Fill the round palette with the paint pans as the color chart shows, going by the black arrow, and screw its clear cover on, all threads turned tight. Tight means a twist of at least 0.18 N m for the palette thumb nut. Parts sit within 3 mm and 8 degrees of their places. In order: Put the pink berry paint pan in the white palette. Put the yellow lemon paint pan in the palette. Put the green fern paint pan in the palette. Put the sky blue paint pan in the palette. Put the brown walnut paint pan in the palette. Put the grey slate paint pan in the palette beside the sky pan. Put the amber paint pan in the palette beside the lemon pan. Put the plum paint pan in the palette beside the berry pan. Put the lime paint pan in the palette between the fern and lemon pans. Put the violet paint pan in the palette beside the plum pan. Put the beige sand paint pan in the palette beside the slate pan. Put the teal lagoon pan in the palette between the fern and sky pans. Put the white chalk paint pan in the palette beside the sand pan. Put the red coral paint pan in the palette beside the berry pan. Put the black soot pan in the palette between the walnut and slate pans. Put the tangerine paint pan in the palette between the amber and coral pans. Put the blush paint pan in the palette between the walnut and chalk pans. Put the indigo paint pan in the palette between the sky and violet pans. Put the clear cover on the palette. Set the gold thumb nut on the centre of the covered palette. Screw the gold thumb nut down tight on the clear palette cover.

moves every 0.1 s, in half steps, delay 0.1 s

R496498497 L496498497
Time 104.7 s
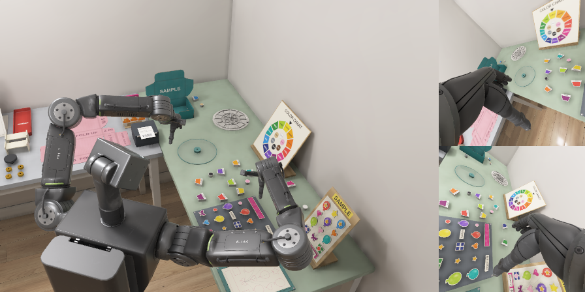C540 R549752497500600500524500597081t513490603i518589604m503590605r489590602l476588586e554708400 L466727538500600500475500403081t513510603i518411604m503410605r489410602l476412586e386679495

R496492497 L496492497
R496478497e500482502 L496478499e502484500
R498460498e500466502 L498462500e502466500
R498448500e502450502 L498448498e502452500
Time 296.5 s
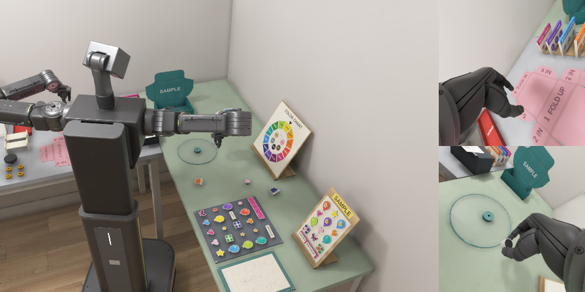C540 R509795613500600498462501593009t513523604i513552605m506537553r491534548l482535543e525708533 L324768645500600500497500400023t512486605i512436606m505464562r491466555l482467550e272727566

R530494653504530499500
R532498654502532498500
R530504653502534498500
R528508653502534498500
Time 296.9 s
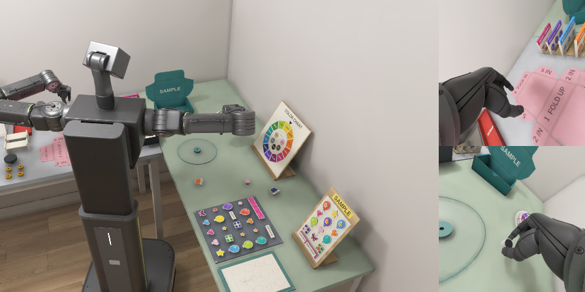C540 R513795638499600499477501597009t513523604i513552605m506537553r491535547l482535543e530720549 L324768645500600500496500400023t512486605i512436606m505464562r491466555l482467550e272727566

R526512652502536498500
R524516652502536498500
R522524652502538498500e456590634
R520530649501538496500
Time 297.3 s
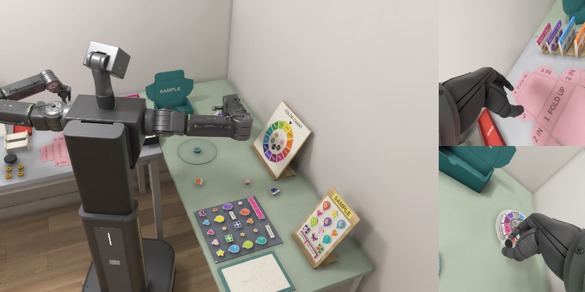C540 R517797663498600499496501600009t513523604i513552605m506537553r491535547l482535542e529738567 L324768645500600500496500400023t512486605i512436606m505464562r491466555l482467550e272727566

R516538642501536496500
R512544629501534496500
R507552597503526496500
R504554560
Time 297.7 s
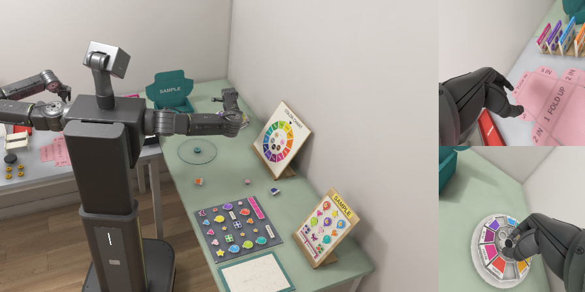C540 R520803686498600499516501599009t513523604i513552605m506537553r491535547l482535542e519750589 L324768645500600500497500400023t512486605i512436606m505464562r491466555l482467550e272727566

R502542529501508496500
hold
hold
hold
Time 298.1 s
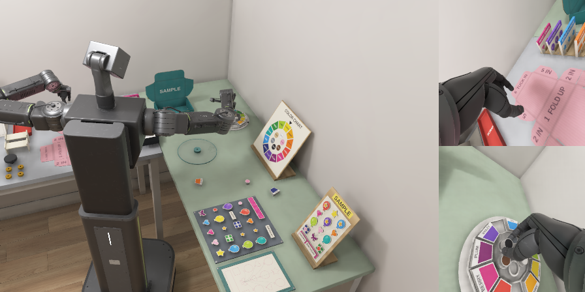C540 R520810694499600499523501597009t513523604i513552605m506537553r491535547l482535542e511754598 L324768645500600500497500400023t512486605i512436606m505464562r491466555l482467550e272727565

hold
R500502500
R500506500
R500510500
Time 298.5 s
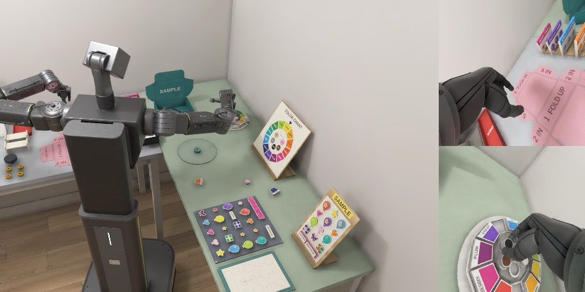C540 R521811694500600499523501597009t513523604i513552605m506537553r491535547l482535542e511754598 L324768645500600500497500400023t512486605i512436606m505464562r491466555l482467550e272727565

R500512498
R500512498
R500510498
hold
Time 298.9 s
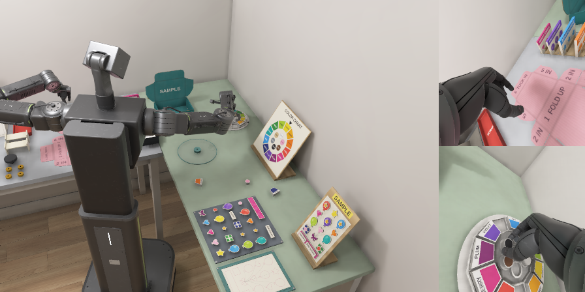C540 R521813694500600499523501597009t513523604i513552605m506537553r491535547l482535542e510755599 L324768645500600500496500400023t512486605i512436606m505464562r491466555l482467550e272727565

hold
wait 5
R501498496
hold
hold
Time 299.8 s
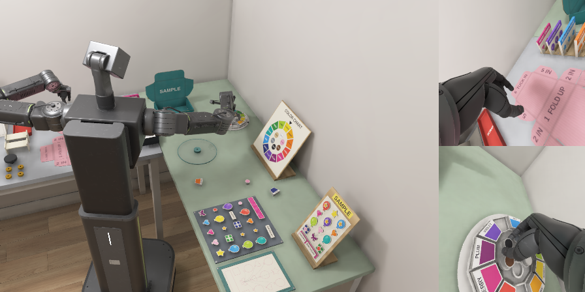C540 R521813694500600499523501597009t513523604i513552605m506537553r491535547l482535542e510755599 L324768645500600500496500400023t512486605i512436606m505464562r491466555l482467550e272727565

hold
Rt501506499i501494499
Rt499500500i500499500
Rt500499500i500501500
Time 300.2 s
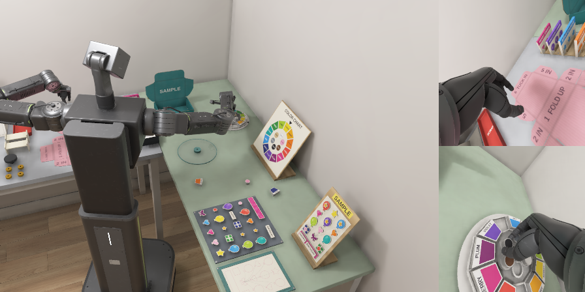C540 R521813694500600499523501597009t514523604i513553606m506537553r491535547l482535542e510755599 L324768645500600500496500400023t512486605i512436606m505464562r491466555l482467550e272727565

Rt500498500i500502500
Rt500498500i500502500
Rt500497500i500503500
Rt500496500i500505500
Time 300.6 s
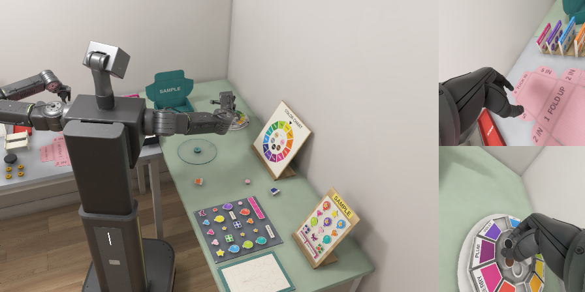C540 R521813694500600499523501597012t513521605i513554606m506537553r491535547l482535542e510755598 L324768645500600500496500400023t512486605i512436606m505464562r491466555l482467550e272727565

hold
Ri499504500
Rt499498500i499503500
R498498498t499500500
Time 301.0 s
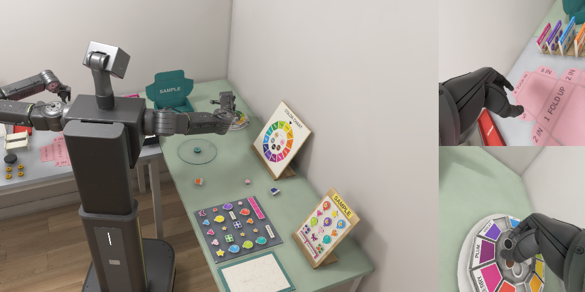C540 R521813694500600499523501597017t514517605i513557605m506537553r491535547l482535542e510755599 L324768645500600500496500400023t512486605i512436606m505464562r491466555l482467550e272727565

R496498499
R496496499
R496492499
R496484499t500502500m500500501r500500501l500500501
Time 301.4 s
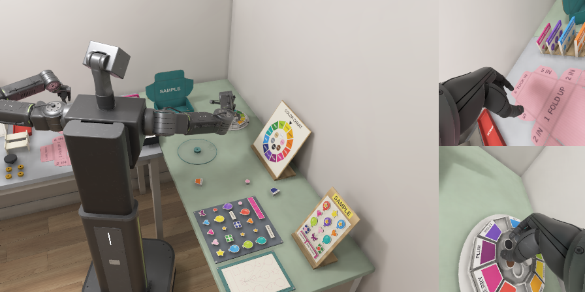C540 R520813694500600499523501597018t513517605i513559605m506537553r491535547l482535542e510755599 L324768645500600500496500400023t512486605i512436606m505464562r491466555l482467550e272727565

R498476498m500499505r500498502
R497466493502498500500m500499506r500499505l500498504
R497454485502494500500m500499506r500499504l500499503
R493444464500482500500m499500504l501499505
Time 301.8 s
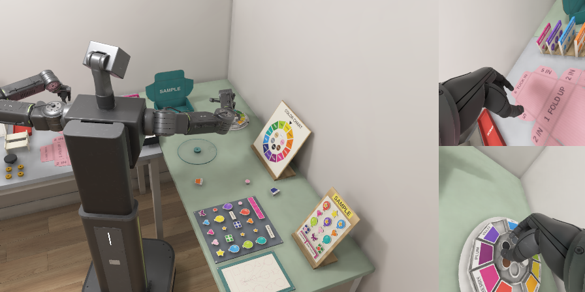C540 R520809694500600500523500597016t513519605i513559605m506536558r492534550l481534545e511754598 L324768645500600500496500400023t512486605i512436606m505464562r491466555l482467550e272727565

R487438434500468500500m499500503r500500502
R481440404500454500500l501499503
R476446379500444500500r500500502l500500501
R473456364500440500500r500500502l500500501
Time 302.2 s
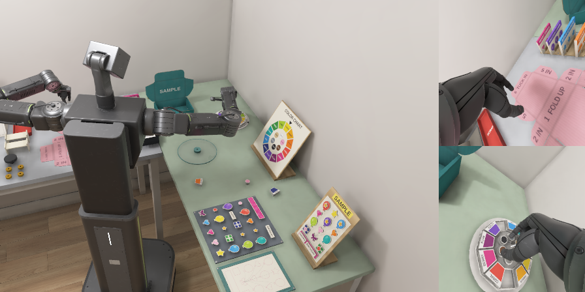C540 R518800684500600500505500600016t513519605i513560605m505536562r492534553l482533549e519750588 L324768645500600500496500400023t512486605i512436606m505464562r491466555l482467550e272727565

R471468355498440502500m500501501
R469478351498442502500r500500502
R468486346498442502500
R469492345498444502500
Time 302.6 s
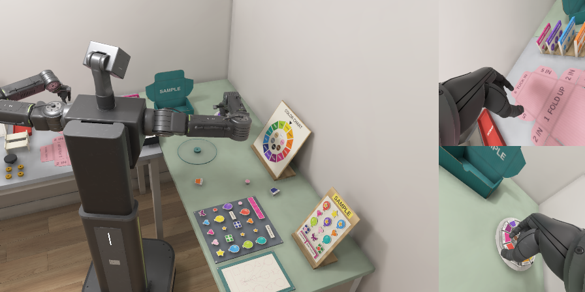C540 R514795661501600501473500596016t513519605i513560605m505537562r492534555l482533550e528739569 L324768645500600500496500400023t512486605i512436606m505464562r491466555l482467550e272727565

R469496345498444502500
R471496345500444502500e497406414
R470498347500444502500
R470498347499446504500
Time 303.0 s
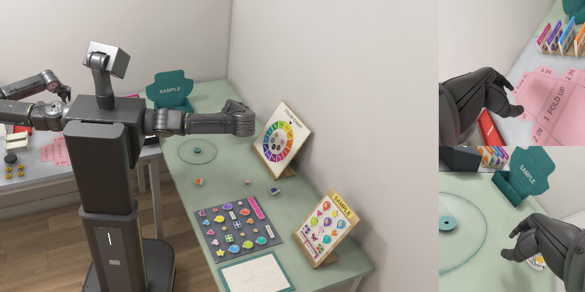C540 R509794636502600501444500583016t513519605i513560605m505537562r492534556l482533550e531722552 L324768645500600500496500400023t512486605i512436606m505464562r491466555l482467550e272727566

R468500346497446504500
R466502346498444502500
R464504348500442502500
R460510349500442502500
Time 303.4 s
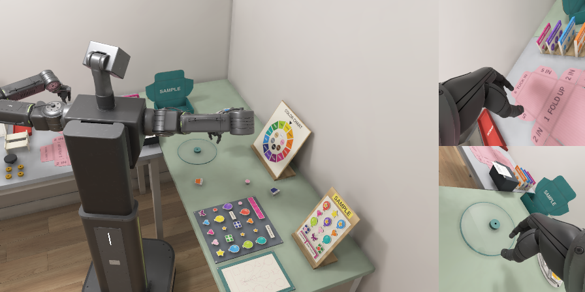C540 R504794612501600501422501562016t513519605i513560605m505537562r492534556l482533550e528711539 L324768645500600500496500400023t512486605i512436606m505464562r491466555l482467550e272727566

R457514350500444502500
R455522352498446502500
R450528355498446502500
R449536359498448502500
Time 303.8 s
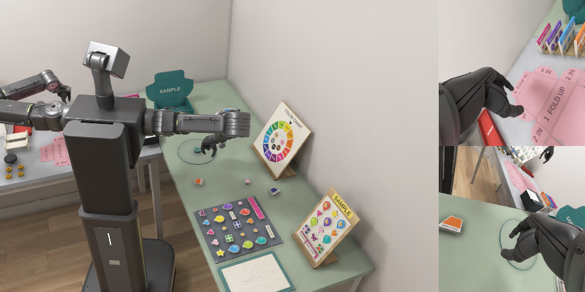C540 R497797588501600501406500535016t513519605i513560605m505537562r492534556l482533550e523706527 L324768645500600500496500400023t512486605i512436606m505464562r491466555l482467550e272727566

R450540367500452502500
R459546390500460502500
R471552423500472502500
R483546454498484500500
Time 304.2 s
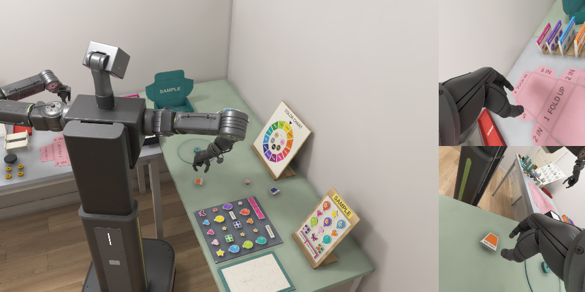C540 R490803568500600501401500511016t513519605i513560605m505537562r492534556l482533550e519703522 L324768645500600500496500400023t512486605i512436606m505464562r491466555l482467550e272727566

R492530478498492500500
R498514491
hold
hold
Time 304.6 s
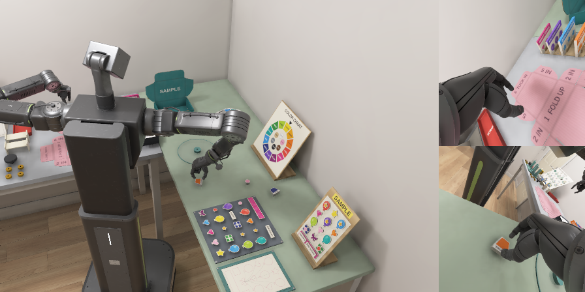C540 R488808564500600501400500506016t513519605i513560605m505537562r492534556l482533550e521705524 L324768645500600500496500400023t512486605i512436606m505464562r491466555l482467550e272727566

hold
R498502500t500497500i500503500
R498506502t500493500i500506500
R496508501i500506500
R498508502
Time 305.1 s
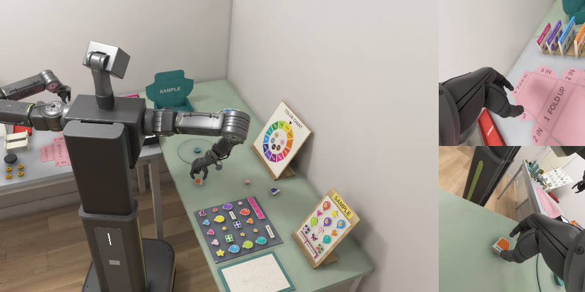C540 R488809564500600500400500506022t513515605i513564605m505537563r492534556l482533550e521705524 L324768645500600500496500400023t512486605i512436606m505464562r491466555l482467550e272727566

R500510500
R500512498
R500520498
R500524498498500500500
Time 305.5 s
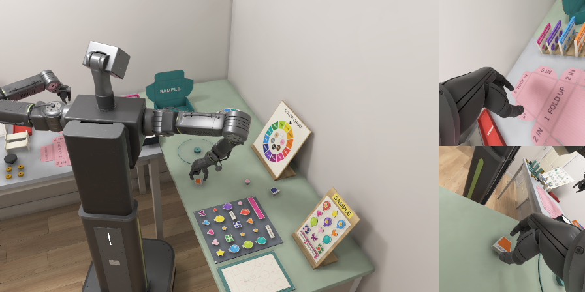C540 R488811564500600500400500506026t513513605i513566605m505537563r492534556l482533550e522706525 L324768645500600500496500400023t512486605i512436606m505464562r491466555l482467550e272727566

R500522500
R500514500
hold
hold
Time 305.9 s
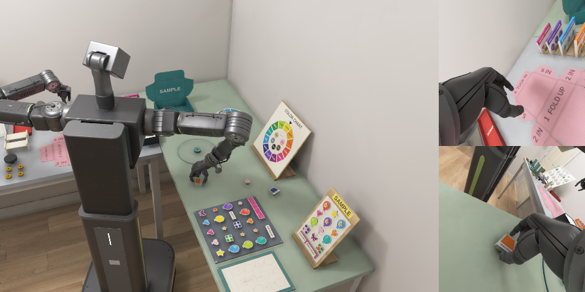C540 R488814564500600500400500506026t513513605i513566605m505537563r492534556l482533550e524709528 L324768645500600500496500400023t512486605i512436606m505464562r491466555l482467550e272727566

hold
Rt500504500i500497500
Rt500506500i500495500
Rt500506500i500495500
Rt500505500i500495500
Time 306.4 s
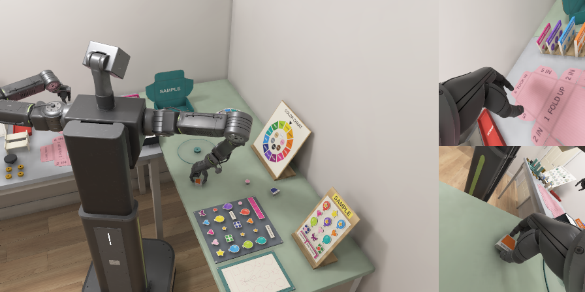C540 R488814564500600500400500506021t513516605i513563605m505537563r492534556l482533550e524709528 L324768645500600500496500400023t512486605i512436606m505464562r491466555l482467550e272727566

Rt500504500i500495500
Rt500499500i500497500
Rt500504499i500496499m500500499r500500499
Rt500509498i501492498m500500497r500500498l500500498
Rt500513497i501489497r500500497
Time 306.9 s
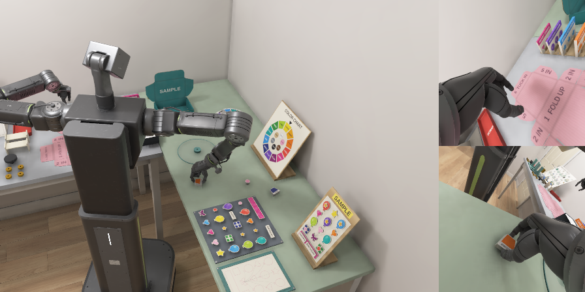C540 R488814564500600500400500506017t513518605i513560605m505537562r492534555l482533550e524709528 L324768645500600500496500400023t512486605i512436606m505464562r491466555l482467550e272727566

Rt501512497m500500497l501500498
Rt501513497i501489497m500500497r500500498l501501498
Rr500500498
Rm500500497r500500498l500500498
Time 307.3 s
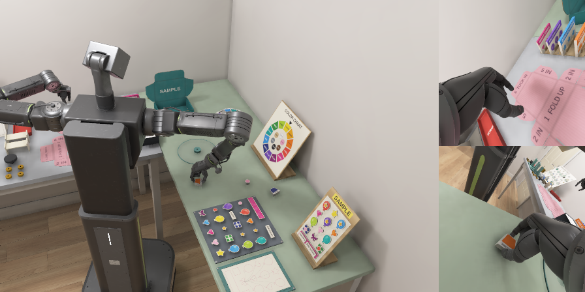C540 R488814564500600500400500506016t513520604i512560605m505537558r492534552l482534547e524709528 L324768645500600500496500400023t512486605i512436606m505464562r491466555l482467550e272727566

Rr500500498l500500498
R500496498
R500480498m500500498r500500498l500500498
R501462504500502500500
R508444530500506500500
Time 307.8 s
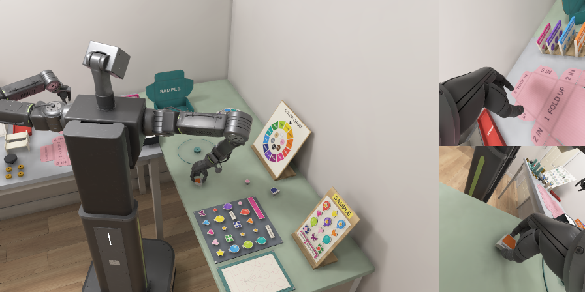C540 R488813564500600499400500506016t513520604i512560605m505537555r492533550l482534544e524708527 L324768645500600500496500400023t512486605i512436606m505464562r491466555l482467550e272727566

R518434561500514500500m500501498r500501499l500501499
R534440593502524500500
R548456616502536500500
R557474630502544500500
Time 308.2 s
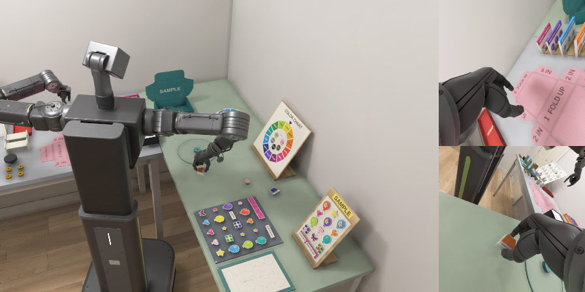C540 R492803574500600500401500514016t513520604i512560605m505538553r492534548l482535543e522705525 L324768645500600500496500400023t512486605i512436606m505464562r491466555l482467550e272727566

R562488637500548500500r500501499
R565496640500550500500
R565502642502550500500
R563504642502548500500
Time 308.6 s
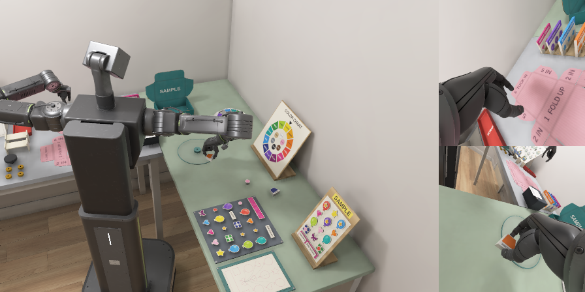C540 R501801596500600499408500539016t513520604i512560605m505538553r492535548l482535543e526711531 L324768645500600500496500400023t512486605i512436606m505464562r491466555l482467550e272727566

R562504644502548500500
R562502644502546498500
R560498643502546498500
R560494643502546498500
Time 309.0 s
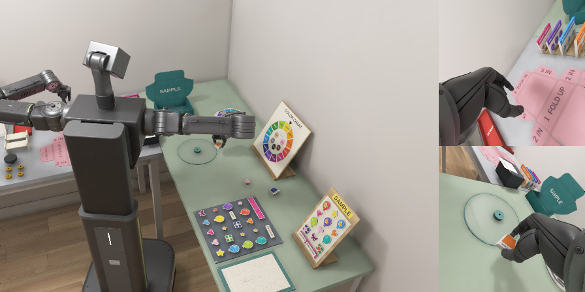C540 R512802619499600499421500562016t513520604i512559605m505538553r492535548l482535543e530719543 L324768645500600500496500400023t512486605i512436606m505464562r491466555l482467550e272727566

R558490645502546498500
R558488645502546498500
R556488644502548498500
R554494644502548498500
